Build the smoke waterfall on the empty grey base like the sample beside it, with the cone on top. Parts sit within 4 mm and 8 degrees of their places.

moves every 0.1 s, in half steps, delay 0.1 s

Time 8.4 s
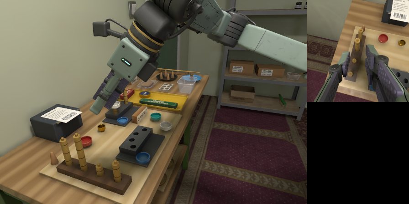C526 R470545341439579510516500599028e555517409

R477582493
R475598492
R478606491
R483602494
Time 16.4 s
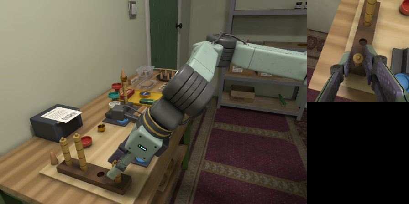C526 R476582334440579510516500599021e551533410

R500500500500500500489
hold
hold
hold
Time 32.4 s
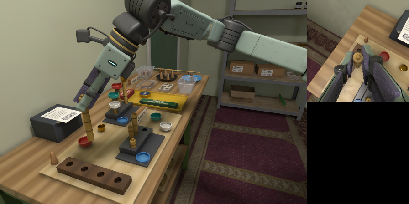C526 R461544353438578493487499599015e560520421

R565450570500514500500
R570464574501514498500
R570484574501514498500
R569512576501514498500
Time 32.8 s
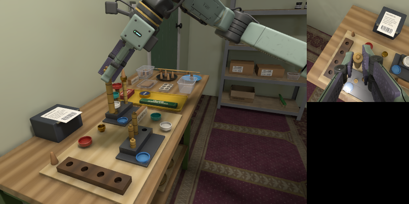C526 R475534367437578498496499600015e571516433

R566538572501514498500
R553568559499512497500
R541586543498508499500
R526598529500506500500
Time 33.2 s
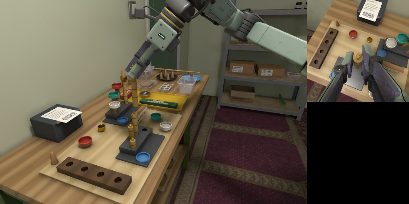C526 R487543380438578504505499600015e582521445

R516594517
R508576506
R504552502
R502526501
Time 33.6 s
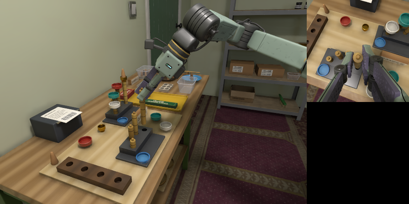C526 R490560383438578505507499600015e585528449

hold
hold
hold
R500502500
R500506500
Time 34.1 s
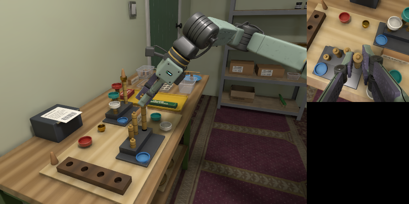C526 R490562383438578505507499600015e585529449

R500510500
R500512500
R500512500
R500510500
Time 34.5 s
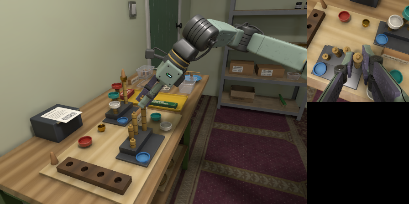C526 R490565383438578505507499600015e585530449

R501512498
R501512498
R500512500
R500512500
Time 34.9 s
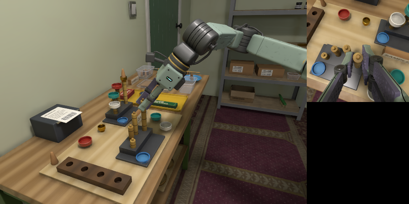C526 R490567383438578505507499600015e585531450

R500510500
hold
R500500500500500500510
R500500500500500500508
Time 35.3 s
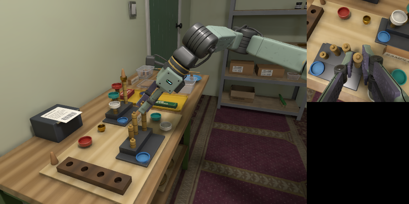C526 R490569383438578505507499600015e585532450

hold
hold
hold
hold
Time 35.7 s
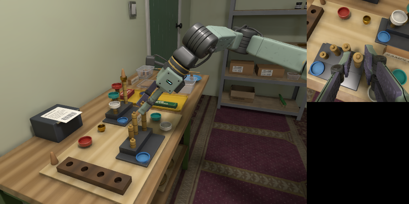C526 R490569383438578505507499600023e585532450

hold
hold
R500476500
R500452500
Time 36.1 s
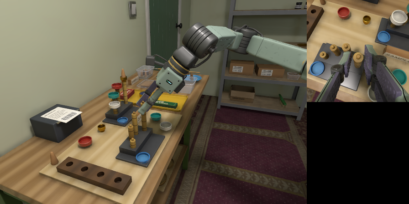C526 R490568383438578505507499600023e585531450

R502436501
R507444504499502497531e502480496
R529476517499504497500
R552516529500508496500
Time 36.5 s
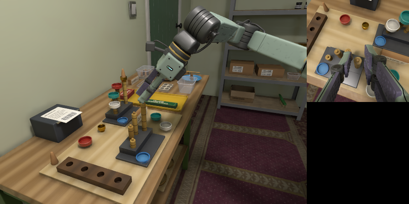C526 R491557384438579505508499600025e586527449

R568554539500510496500
R566580538498510495500
R552596531498506495500
R538598522499504497500
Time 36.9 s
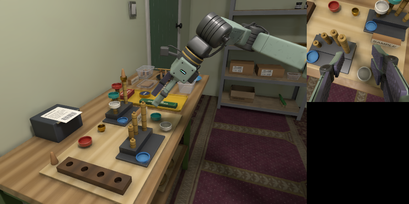C526 R504569391441580509514500599054e597534456

R523582512499504497500
R511560505
R504532502
hold
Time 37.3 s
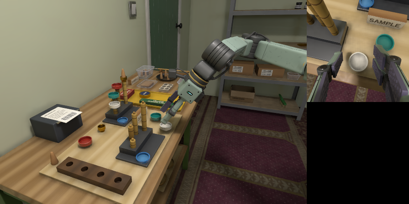C526 R508584393442581509516500599054e600540458

R500500500
hold
hold
hold
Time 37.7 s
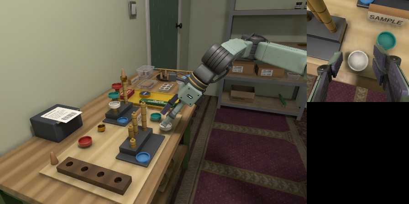C526 R508584393442581509516500599054e600540458

R500512500
R499526502500500500493
R500530500
R500522500
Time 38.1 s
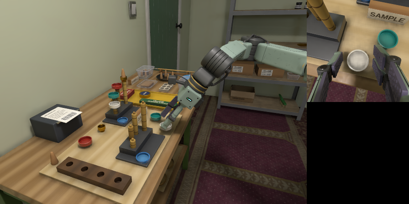C526 R508588394442581509516500599050e600543458

hold
R500504500
hold
R500500500500500500489
hold
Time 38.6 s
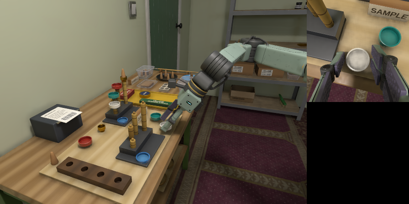C526 R508590394442581509516500599047e600543459

hold
hold
hold
hold
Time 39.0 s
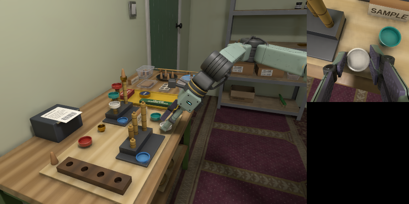C526 R508590394442581510516500599041e600543459

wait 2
R500478500
R498454499
R496424495500502500500
R492408489500506500500
